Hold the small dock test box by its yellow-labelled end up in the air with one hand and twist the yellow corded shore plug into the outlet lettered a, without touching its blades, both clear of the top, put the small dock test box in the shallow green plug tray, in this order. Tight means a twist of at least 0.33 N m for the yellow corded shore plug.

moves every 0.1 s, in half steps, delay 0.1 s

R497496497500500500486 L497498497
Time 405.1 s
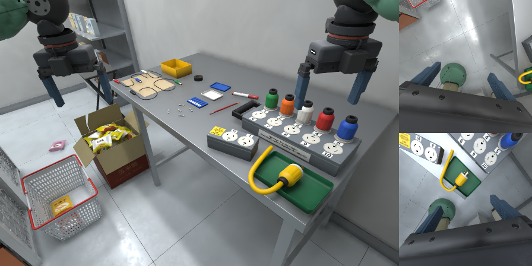C537 R565561353500600500600500509110e601517232 L425561368500600500600500509110e312525314

R493502502500498500500
R486508510500492500500 L499496497
R472520526500482500500
R455534543500474500500
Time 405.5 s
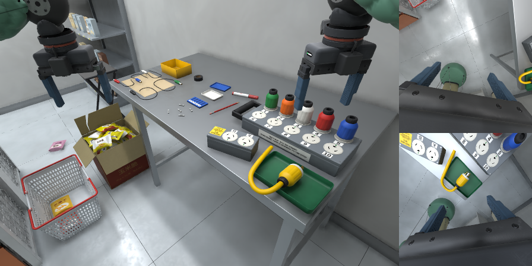C537 R563563355500600500599500513096e601517233 L425560368500600500600500509110e312525314

R439546557500466500500
R432554567502460501500
R431556569502458501500 L497498497
R428558570502458501500
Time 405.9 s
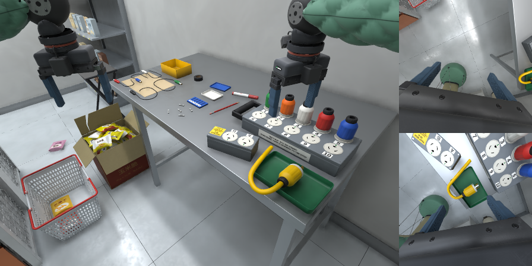C537 R551574368500600499593500538096e595512246 L425561368500600500600500509110e312525315

R428558572502458501500
R428556570502458501500
R428558572502458501500
R428558572502458501500 L499496497
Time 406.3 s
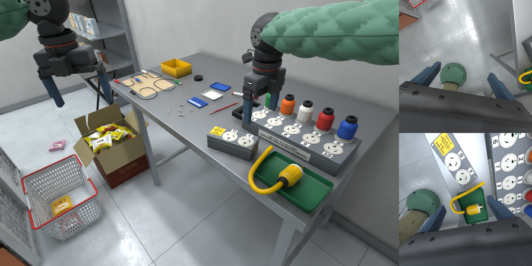C537 R537586383500600499577501564096e585509265 L425561368500600500600500509110e312525314

R431560569502460501500
R439560559502464501500
R452562545504472501500
R468560529504480501500
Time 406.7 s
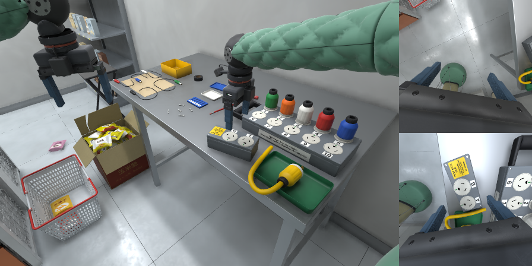C537 R523600397500600499557501582096e574510283 L425561368500600500600500509110e312525315

R485548514502490501500
R494534504
R498518499
hold
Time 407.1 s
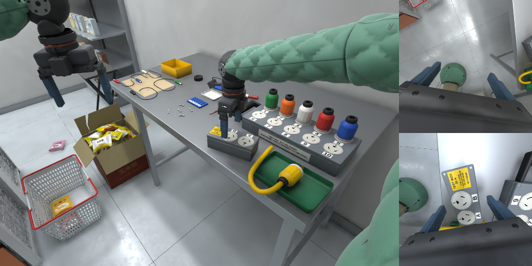C537 R521610400500600500551500586096e571514289 L425560368500600500600500509110e312525314

hold
hold
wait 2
R499492496
hold
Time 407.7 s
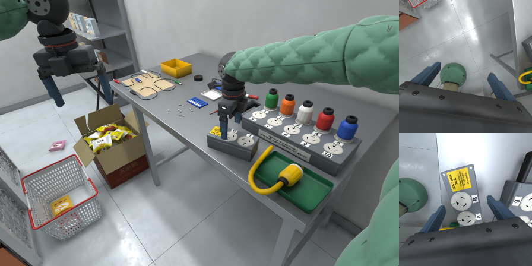C537 R521611400500600500551500586096e571515290 L425561368500600500600500509110e312525314

R498494495 L497496497
hold
hold
R499502497
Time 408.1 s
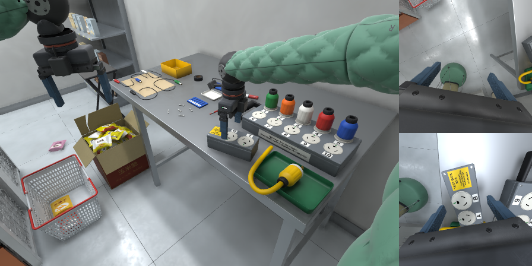C537 R521610400500600500551500586096e571515289 L425560368500600500600500509110e312525314

R498510499501500498500
R498524499
R496534499
R496542499
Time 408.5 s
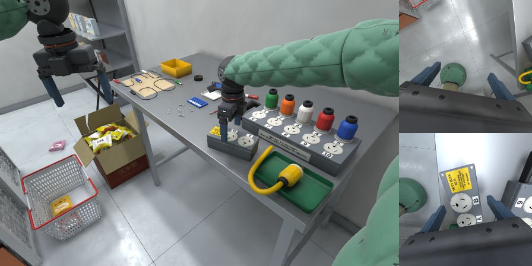C537 R521614400501600500551500586096e571515290 L425560368500600500600500509110e312525314

R498544499
R499540497
R499530497
R499520497
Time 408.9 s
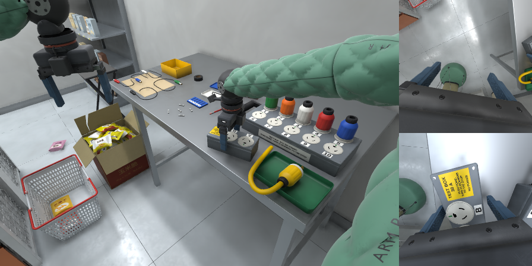C537 R520624400500600500551500586096e571519293 L425561368500600500600500509110e312525314

R499510497500500500460
R499500497500500500460
R497496497500500500460
R499496497500500500460
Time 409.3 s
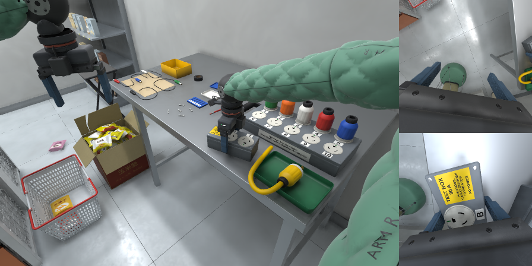C537 R520626400500600500551500586075e570520294 L425560368500600500600500509110e312525314

R499496497500500500490 L499498497
R499496497500500500490
R499494497500500500490 L499498497500500500472
R499486497
R499472497
R496446499
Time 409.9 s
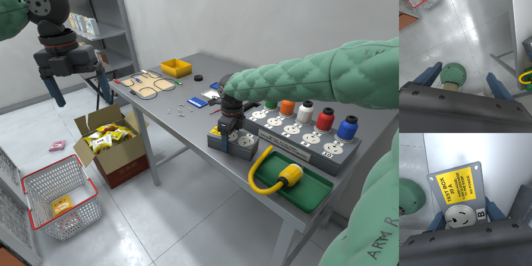C537 R520626400500600500551500586075e571520294 L425561368500600500600500509093e312525314

R497426497
R498410495502496501500 L501496496501500496500
R496410494501492503500 L511498498503500492500
R493420491502480505500 L534504501506500483500
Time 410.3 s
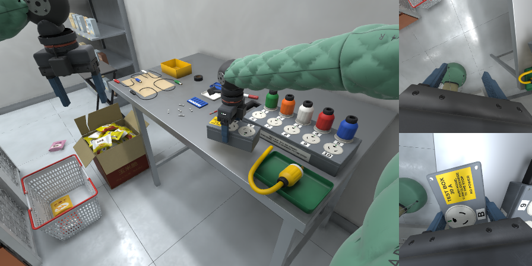C537 R520613400500600500550500586075e572516290 L425561368501600500600499509082e312525314

R489434488503466510500 L558510504509498474500
R489446483505452515500 L582514508514498460500e513552524
R486454478509442518500 L601514508517498453500e509558522
R483458475512438521500 L607514508518500449500
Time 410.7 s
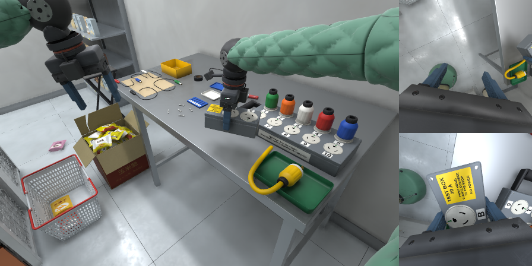C537 R519600398493600502529500596075e576516284 L437563369518598506598481510082e312531317

R483456475514436520500 L610512507519498445500
R483458477515438518500 L605512508519498445500
R481458476519438519500 L605510508519498445500e520586526
R483458477521440518500 L605508508519500447500e527584525
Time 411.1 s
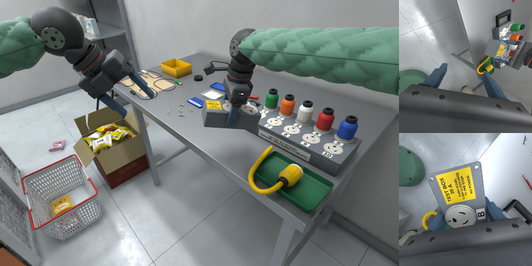C537 R515592394477597504484492598075e585523278 L460566372552583519584446506082e313545321

R485456476523440519500 L606506506519500447500e534590525
R485460476522446516500 L596508504517498451500e539590522
R486464480523452514500 L585506505516498455500e542586519
R490472486518464510500 L561504502512500466500
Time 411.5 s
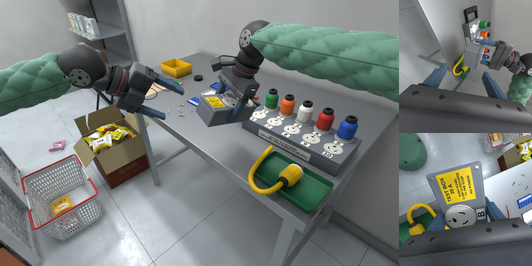C537 R512584389462592506447473580075e591530272 L482568374577557528560420498082e319560326

R493478489513478507500 L538500501508500477500
R494484494505490504500 L517496500505500487500
L503496497
R499494497500500500500
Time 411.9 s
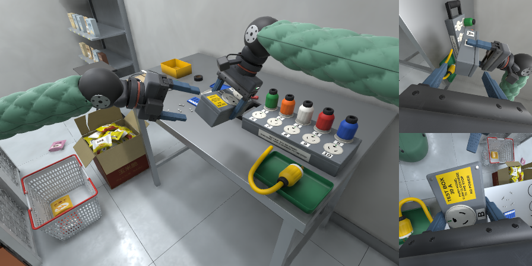C537 R511581387456589507435463566075e593534270 L491569375586541531545411493082e323570327

hold
hold
hold
R497494497 L497496497
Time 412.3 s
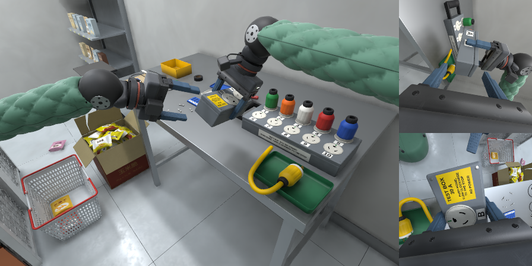C537 R511581387456589507435463566075e593534270 L491569375586540531544411493082e323570327

R494494498 L496494494
hold
hold
hold
L504500499
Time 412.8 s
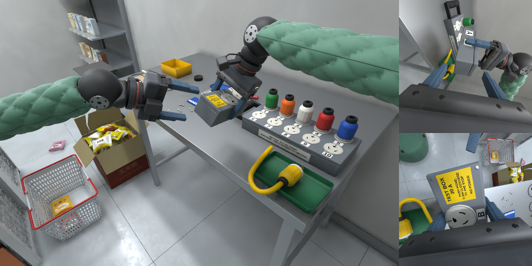C537 R511581387456589507435463566075e593534270 L491569374586540531544411493082e323570327

L509504503
L521512507
L532516511
L542520513e551510512
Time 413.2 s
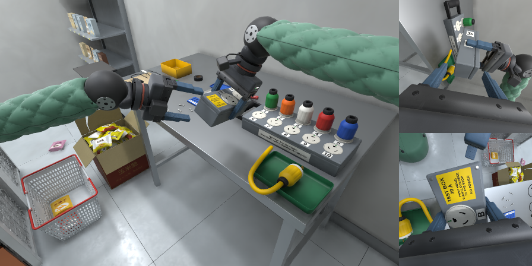C537 R511581387456589507435463566075e593534270 L494571376586540531544411493082e325571328

L545520516500498500500e555510511
L546518514
L542520513
L536514511500500500500
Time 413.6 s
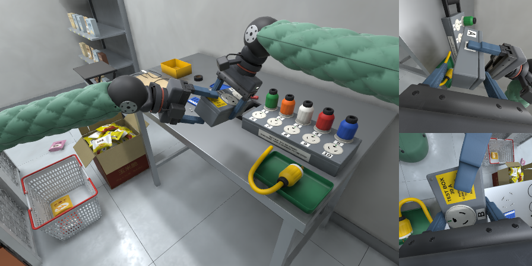C537 R511581387456589507435463566075e593533270 L504576380586541532545411494082e335573330

L529510508
L518504504
L508502501
L503498499
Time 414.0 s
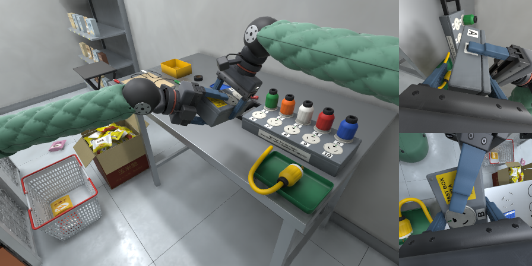C537 R511581387456589507435463566075e593533270 L510579382586541531545411494082e342575331

hold
L499496497
L499496497500500500460
L499496497500500500460
L498496495500500500460
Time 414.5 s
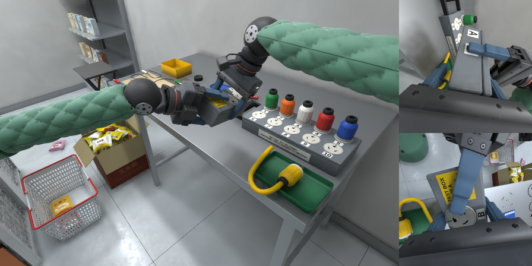C537 R511581387456589507435463566075e593533270 L510579382586541531545411494082e342575331

L497498497500500500460
L495500496500500500490
L497500497500500500490
L497500497500500500490
